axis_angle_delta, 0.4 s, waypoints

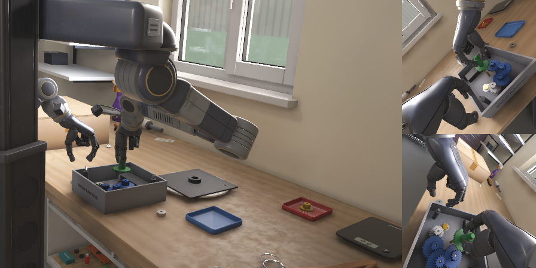R 402 6 119, 0 -1 -100, 81 59 0, 14, tips 15 32 124, 24 60 126, 6 62 125, -10 43 56, -22 41 51. L 382 137 109, 0 0 -100, -74 67 0, 37, tips 15 -21 124, 24 -73 125, 6 -72 126, -10 -40 66, -21 -39 60. Base. Camera -739 -602 523, 93 29 -23, 32 -94 9

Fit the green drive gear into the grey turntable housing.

right position: 0.0 0.7 -1.0; rotation: 0.96 -0.26 -0.01 0.7; gripper: 0.0; thumb: 0.2 1.4 -0.4; index: -0.1 -0.7 -0.2; middle: 0.0 -0.7 -0.3; ring: 0.0 0.0 0.0; little: 0.0 0.0 0.0
left position: -0.2 8.0 0.1; rotation: 0.09 0.03 1.00 6.5; gripper: 3.7; thumb: 0.0 0.0 0.1; middle: 0.0 0.0 0.0; ring: 0.0 0.0 0.0; little: 0.0 0.0 0.0
base: 0.0 0.0 0.0
